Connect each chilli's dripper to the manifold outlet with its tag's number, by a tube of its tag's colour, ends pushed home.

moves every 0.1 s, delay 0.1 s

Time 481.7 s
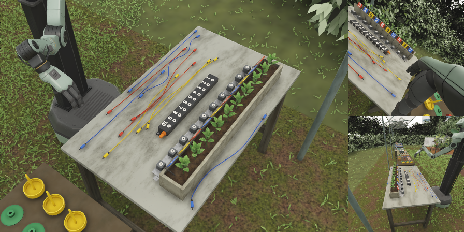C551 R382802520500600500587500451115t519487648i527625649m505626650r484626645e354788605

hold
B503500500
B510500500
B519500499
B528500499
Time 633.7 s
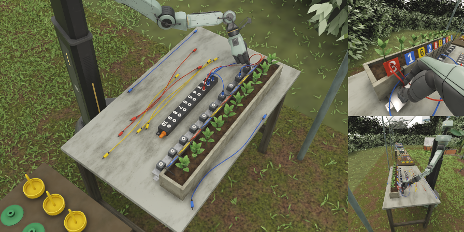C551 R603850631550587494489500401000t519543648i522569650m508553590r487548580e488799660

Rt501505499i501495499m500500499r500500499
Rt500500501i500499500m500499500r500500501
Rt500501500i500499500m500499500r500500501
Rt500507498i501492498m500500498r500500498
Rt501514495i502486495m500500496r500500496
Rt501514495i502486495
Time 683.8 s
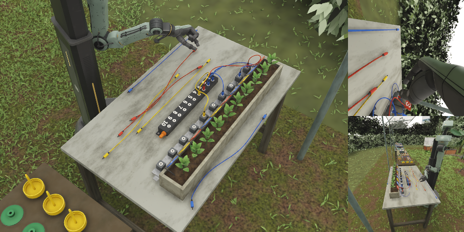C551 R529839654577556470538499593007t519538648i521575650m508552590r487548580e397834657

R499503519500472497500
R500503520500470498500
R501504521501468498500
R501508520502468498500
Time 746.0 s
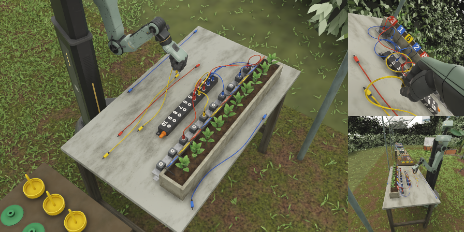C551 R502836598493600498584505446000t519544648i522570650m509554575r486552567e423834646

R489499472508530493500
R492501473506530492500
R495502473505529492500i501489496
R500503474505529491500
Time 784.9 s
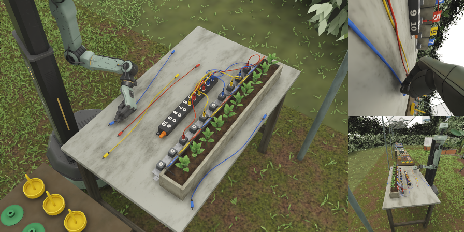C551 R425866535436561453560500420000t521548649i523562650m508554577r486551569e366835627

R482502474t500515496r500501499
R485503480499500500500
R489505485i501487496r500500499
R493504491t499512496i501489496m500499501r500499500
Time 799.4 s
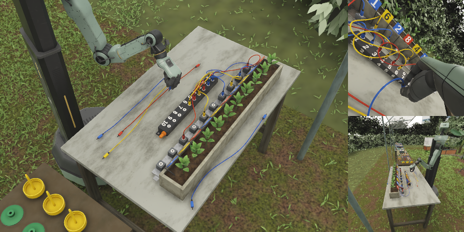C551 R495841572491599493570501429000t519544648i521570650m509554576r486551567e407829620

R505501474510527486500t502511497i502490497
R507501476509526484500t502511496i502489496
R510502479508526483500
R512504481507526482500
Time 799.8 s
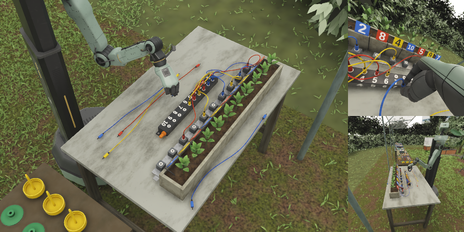C551 R499842561515599507536501407000t519544648i522570650m509554576r486551567e408829616

R515505485504526481500
R516507488503525481500
R517511490501523481500
R516516491500520483500
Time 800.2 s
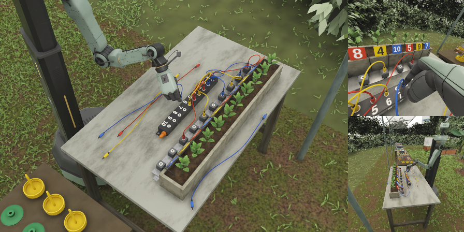C551 R509846554547588499496502400000t519544647i522570650m509554576r486551567e406829618

R511521494499512490500
R505522497
R502513499
R500504500500500500500t502509498i501491498
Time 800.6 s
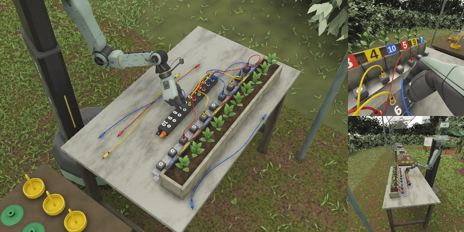C551 R511853553552585495489501401000t519544647i522570650m509554576r486551567e405830619

Rt502508498i501493498
Rt501504499i500496499
Rm499500501r500500501
Rr500500502
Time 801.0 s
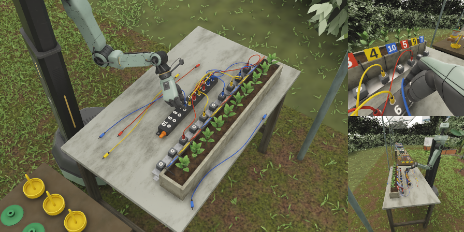C551 R511853553552585495489501401000t520543648i521570650m509553576r486551567e405830619

Rm500500502
hold
hold
hold
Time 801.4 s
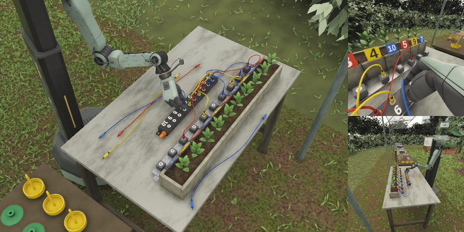C551 R511853553552585495489501401000t520543648i521570650m509553578r486551569e405830619

hold
hold
hold
hold
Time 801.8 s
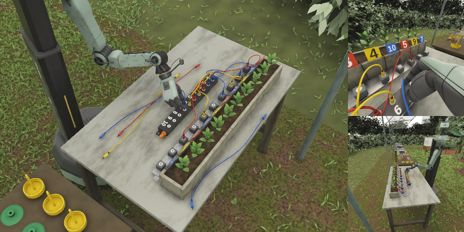C551 R511853553552585495489501401000t520543648i521570650m509553578r486551569e405830619

hold
hold
hold
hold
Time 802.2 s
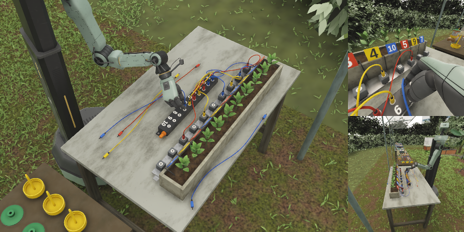C551 R511853553552585495489501401000t520543648i521570650m509553578r486551569e405830619

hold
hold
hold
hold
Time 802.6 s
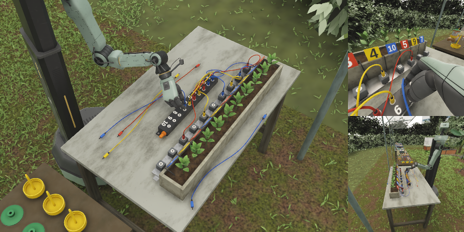C551 R511853553552585495489501401000t520543648i521570650m509553578r486551569e405830619

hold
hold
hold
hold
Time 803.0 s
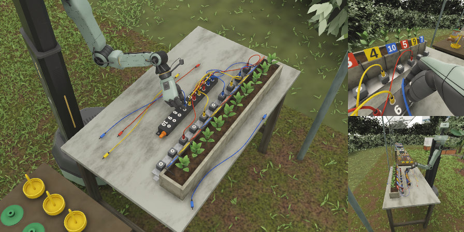C551 R511853553552585495489501401000t520543648i521570650m509553578r486551569e405830619

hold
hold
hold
R500502500
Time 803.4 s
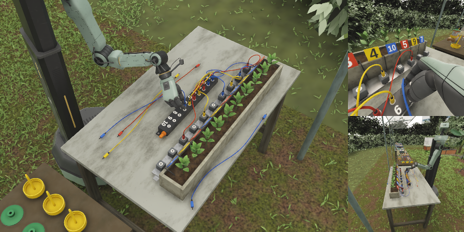C551 R511853553552585495489501401000t520543648i521570650m509553578r486551569e405830619

R499504500500500501500
R499504500
R500504500
R500504500
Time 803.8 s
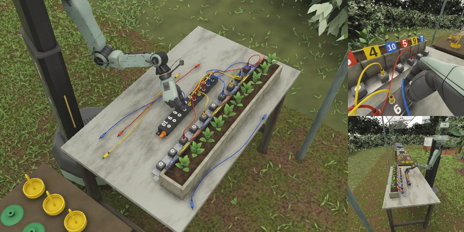C551 R511855553551586495489501401000t520543648i521570650m509553578r486551569e405830619

R500504500
hold
Rt501507498i501494498m500500499
Rt501508498i501492498r500500499
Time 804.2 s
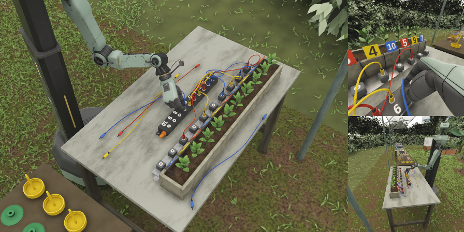C551 R511856553551586495489501401000t520543648i521570650m509553578r486551569e405830619

Rt501510497i502491497m500500498
Rt501513496i502488496
R500504500t502517494i503483494r500500499
R500506500
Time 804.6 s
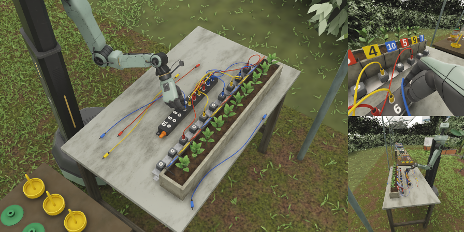C551 R511856553551586495489501401000t520544648i522569650m509553576r486551568e405830619

R500507501
R500508501m500501500
hold
hold
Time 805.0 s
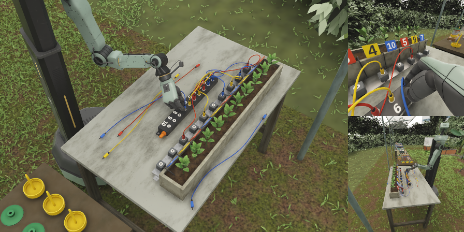C551 R511857553552585495489501401000t520545647i522570650m509554576r486551568e404830619

R500502500
R501499500t501512496i502487496
Rt500504499i500496499
Rt501500500i500501500
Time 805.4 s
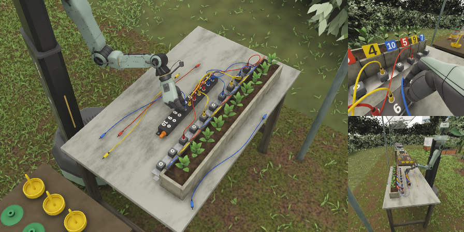C551 R511857553551586495489501401000t520544648i522570650m509554576r486551568e405830619

Rt501499500
hold
R500500500t500499500i500500499
hold
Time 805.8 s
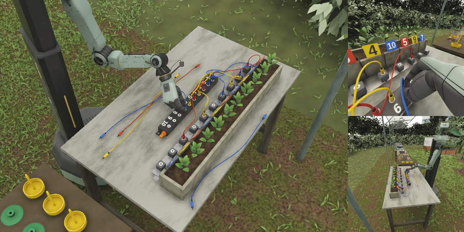C551 R511857553551586495489501401002t520542648i522572650m509554576r486551568e405830619

Ri500501500
R500499500
R501495500
R502490500499500501500
R503488500i500499500
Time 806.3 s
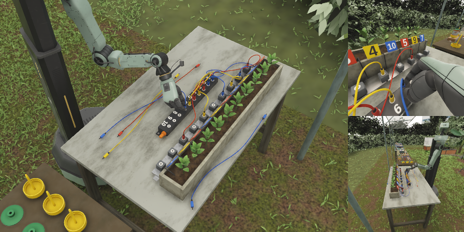C551 R511854553550586495489501401002t520542648i522573650m509554576r486551568e406830619

R503489500499500501500
R502493500
Rt500499500i500501500m500498504r500498505
Rt499498501i499501500m500499504r500497508
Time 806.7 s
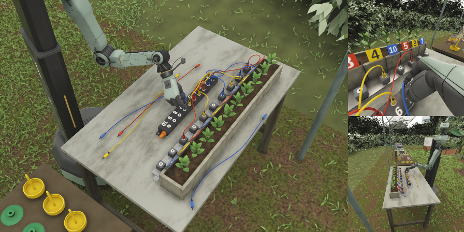C551 R512851553550587494489500401002t520542648i522572650m509554577r486551568e407829618

Rt499499501i499498500m499499513r500498511
Rt500503501i500495500r500499508
Rt500501500i500498500
Rt500506498i501494498m500500501r500500501
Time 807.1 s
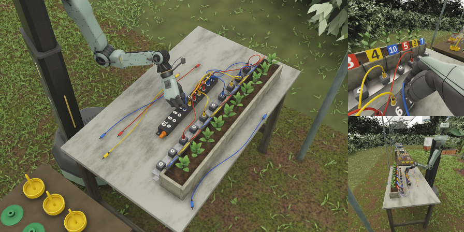C551 R512851553550587494489500401000t520543649i521569650m508553589r486548580e407829618

Rt500502500i500498500m500500501
R499502500t500504499i501496499m500499500
R499505500t501510497i502490497m500500497r500500497
R499507500t502516494i503484493r500500496
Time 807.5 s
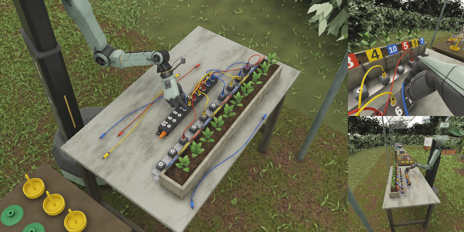C551 R512852553550586494489500401000t520545648i522567650m508552589r486548579e407829619

R499508501t501515495i502485495m500500496
R499510501i502486495m500500496r500500497
R499512500t501515495i502485495m500500496r500500497
R498514500m500500496r500500497
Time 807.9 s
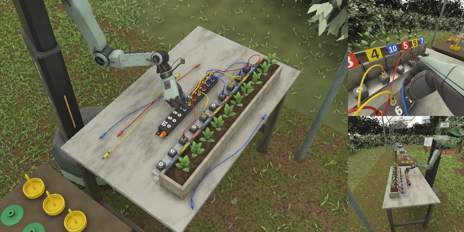C551 R512853553551586494489499401000t521546648i522566650m508553583r486549574e406829619

R498516501t500513496i502487495m500500496r500501497
Rt500512496i502488496m500500496r500501497
Rt500511497i502489496m500500496r500501497
Ri502490497m500500497r500501497
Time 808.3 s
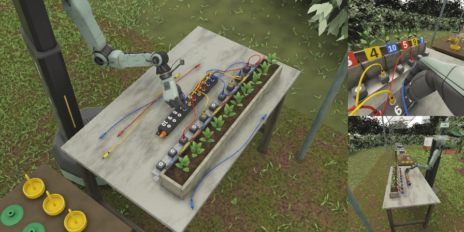C551 R511854553551586493489499401000t521545648i522566650m508553578r486550570e406830619

Rt499510497m500501497
R500511501t499509497i501491497r500501498
R501506501i500491497r500502498
R502501501t499508498i500492497
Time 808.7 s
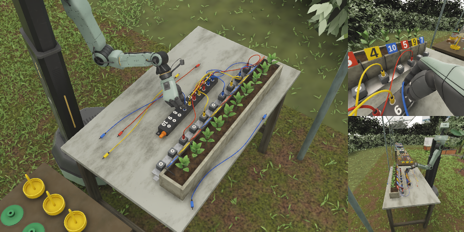C551 R511854553551586494489499401000t521546648i522567650m508554576r486551568e406830619

R502499501t499507498i501493497
R501499501
Rt500504499i501496499m500500502r500498503
Rt500498500i500502500m500500505r500498506
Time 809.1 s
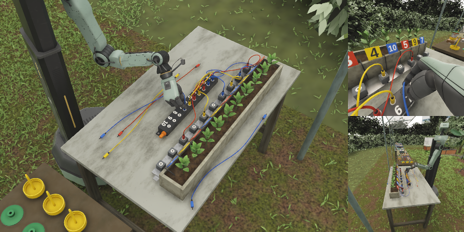C551 R512853553550587494489500401000t520546648i522568650m508554576r486552567e407829619

Rt500493500i499506500m500497510r500497510
Ri499506500m500499511r500500508
Rr500499506
R498498500r500499504
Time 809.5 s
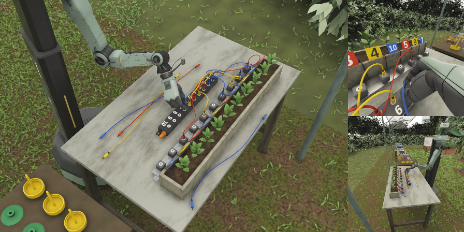C551 R512853553550587494489500401005t520539648i521574650m508552588r486549578e407829619

R490493502t500498501m500500502
R482487506
R475480513m500500501
R472475519500499502500
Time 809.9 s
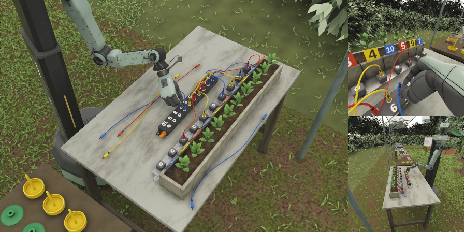C551 R505847556550586494489500401007t520537649i521574650m508552590r487548580e402831621

R468475517501495509500
R465479510501490516500
R463488498500487520500
R461497487500486522500
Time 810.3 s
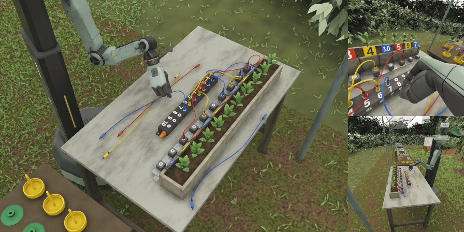C551 R489839560532595499502499400007t520537649i521574650m508552590r487548580e399832621

R462502480498485522500
R463506477497485522500
R463508477496486522500
R464508478494486522500
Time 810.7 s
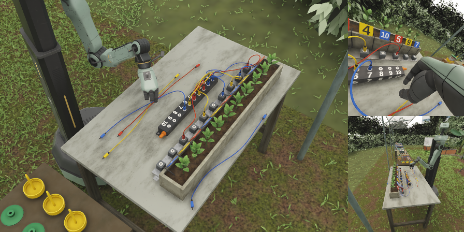C551 R471842551500600499524499403007t520537649i521574650m508552590r487548580e398831618

R464509478492486521500
R463509478491486520500
R463509479490487520500
R463510480489487520500
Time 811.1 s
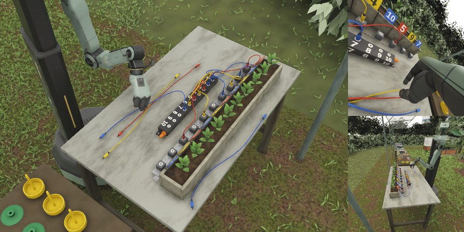C551 R453845540471594483545498411007t520537649i521574650m508552590r487548580e392833620

R462511480488486519500
R462511480488486518500
R462511481487486517500
R461511481485486516500
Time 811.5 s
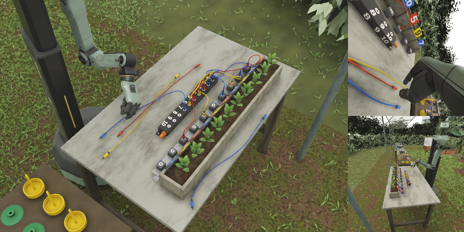C551 R435849530452578459563499423007t520537649i521574650m508552590r487548580e381835628

R461512481484486515500
R462513481484487514500
R465515483486489511500
R471517486490492508500
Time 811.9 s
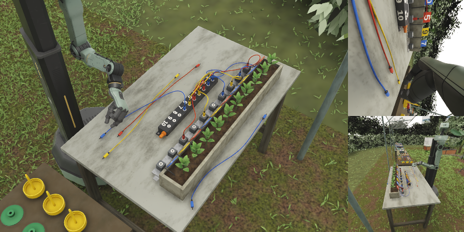C551 R416855520448553433578498438007t520537649i521574650m508552590r487548580e369834641

R481518491494495504500
R491518495
R497512498
hold
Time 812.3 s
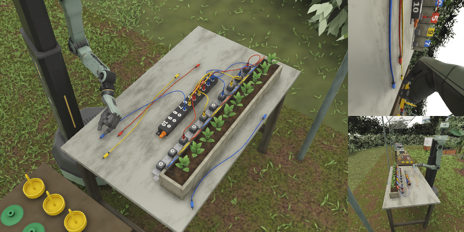C551 R413861518449550430580498440007t520537649i521574650m508552590r487548580e367833645

hold
hold
R499506500
R499512499
R499514499
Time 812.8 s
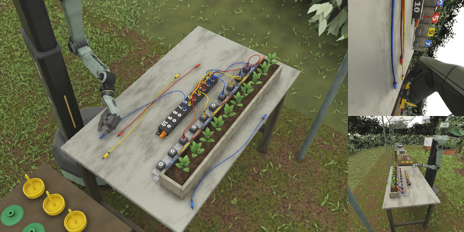C551 R412863518449550430580497440007t520537649i521574650m508552590r487548580e367833645

R500514500
R500512500
R500509500t500503500i500498500
R501505500t500504499
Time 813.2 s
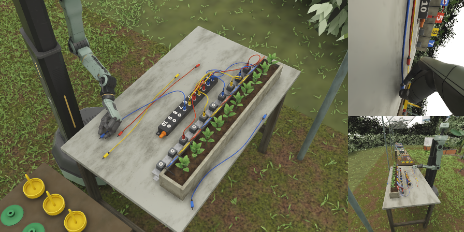C551 R412868518449550430580497440007t519537649i521574650m508552590r487548580e367833645

R500504501500501500500t501508498i501495499m500500498r500500498
Rt501511497i501491497m500499496r500500496
Rt502510497i502489497
Rt501507498m500500496r500500496
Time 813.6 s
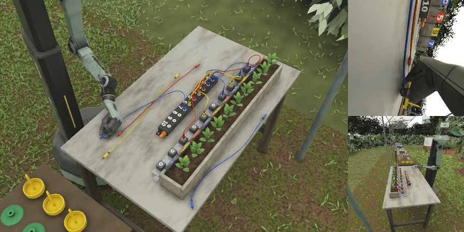C551 R412868517449549430580496440000t519545647i521573650m508552587r487548577e367833645

R499504501m500500496r500500497
R499503501m500500496r500500497
R499502501m500500496r500501497
R499499501m500500496r500501497
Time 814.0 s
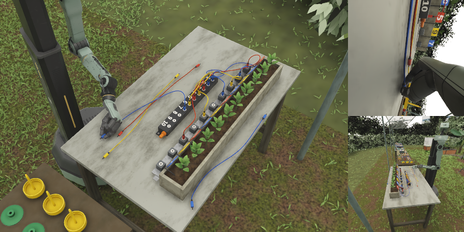C551 R413868517449549430580496440000t520545647i521572650m508552583r487548573e367833645

R499496501
R499491501t500505499i501492498m500500496r500501497
R499487500t500503500i500496499m500501497
R500484500t500502500i500497499m500501499r500501499
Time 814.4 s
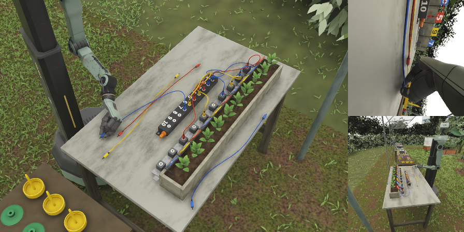C551 R412866518449550430580497440000t519544648i522571650m508552578r486550570e367833645

R501483500m500501502r500501501
R500486500r500500502
Rt501505499m500500502
hold
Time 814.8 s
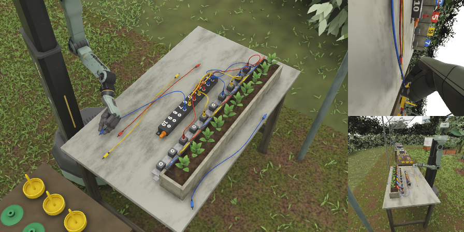C551 R412859518449550430580497440000t519543648i521571650m508553579r486550571e367833645

R500500500
hold
R503493501i501494499
R509481502
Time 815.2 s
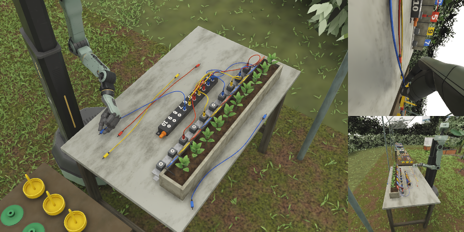C551 R412859518449550430580497439000t520544648i521572650m508553580r487550571e367833645

R516468503502502499500
R521459504505506496500t500505498r500500499
R524455504508510494500t500507498i501493498m500500499r500501499
R525455503509512493500t500508497i501492497m500501498r500501498
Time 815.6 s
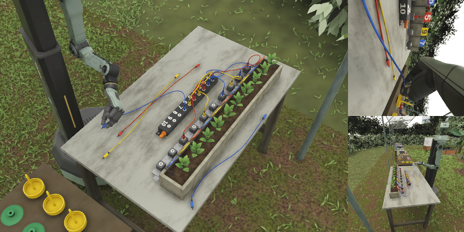C551 R420844520447555436576497435000t520544648i521571650m508553580r487550571e374835634

R527458502509513492500t501509497i501490497m500501497r500501498
R531462501509513491500t501511497i501489497r500501498
R535465500509513490500t502512496i502488496m500500498
R540470499509514490500
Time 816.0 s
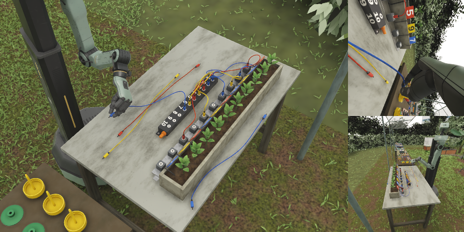C551 R434826521445571457560498420000t519544648i521570650m508554577r486552568e393832616

R544475498508514490500r500500499
R547478497508513489500
R549480497507513487500
R549480497505513485500
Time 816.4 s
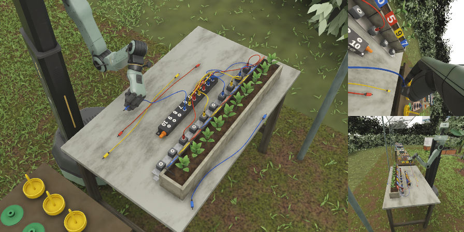C551 R452817521450583475544499410000t520544648i521570650m508554576r486552567e416822600

R549480497502512484500
R549481498500510482500
R548482499499510481500
R548481498500511481500
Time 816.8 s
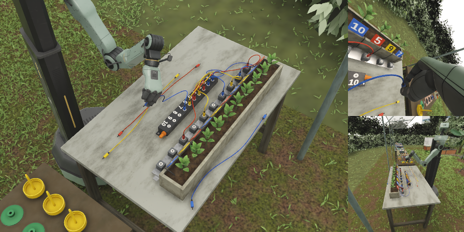C551 R475809521469594485526493404000t520544648i521570650m508554576r486552567e430811594

R548481497502512482500
R548485494505513484500
R547489489507515487500
R533503478506516489500
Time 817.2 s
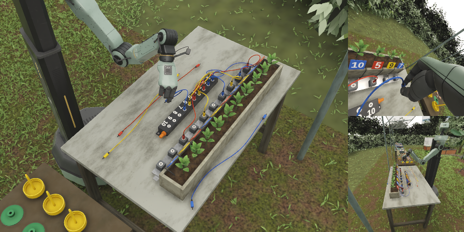C551 R498803519490599494504495400000t519544648i521570650m508554576r486552567e443797588

R512520465505516489500
R491531459502516487500
R479533460499515486500
R475536463497514485500
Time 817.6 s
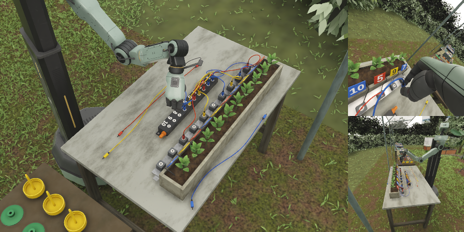C551 R501813502510600500477503403000t519544648i521570650m508554576r486552567e439796581

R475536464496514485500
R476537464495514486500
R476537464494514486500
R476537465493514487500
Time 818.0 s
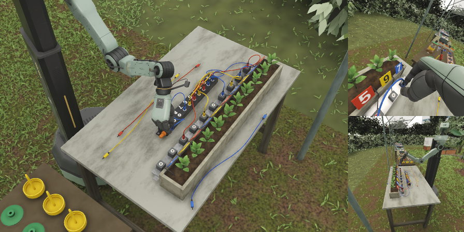C551 R493827488528596492459504409000t519544648i521570650m508554576r486552567e427804579

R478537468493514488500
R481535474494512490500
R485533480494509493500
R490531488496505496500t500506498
